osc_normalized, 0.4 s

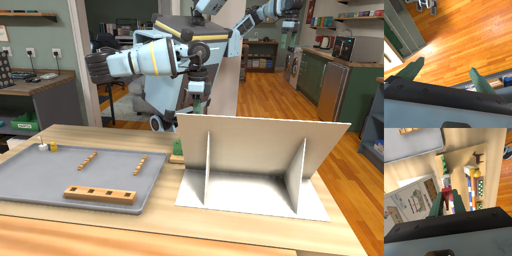R 391 -358 1047, 0 0 -100, -58 81 0, 22. L 347 430 1230, 0 0 -100, 0 100 0, 110. Base. Camera 918 -953 1339, -62 68 -40, 73 68 1

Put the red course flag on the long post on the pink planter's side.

[-0.063, -0.040, -0.031, 0.000, 0.001, -0.014, 1.00, 0.000, 0.000, 0.000, 0.000, 0.000, 0.000, -1.00, 0.000, 0.000, 0.000]
